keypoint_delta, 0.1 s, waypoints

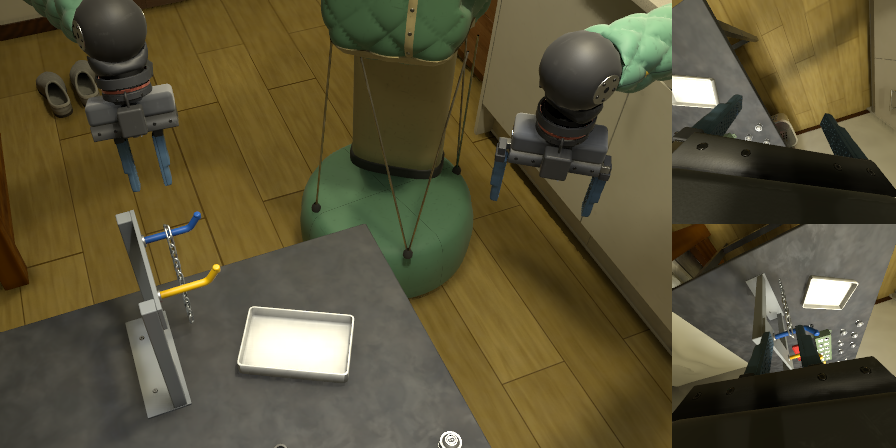R -258 714 713, 12 93 -35, 97 -3 25, 32. L 274 710 673, 0 100 0, 97 0 -25, 110. Camera 996, 0 75 66, 100 0 0

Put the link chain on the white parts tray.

R504511492509495488507496494 L500500500500500501500500501
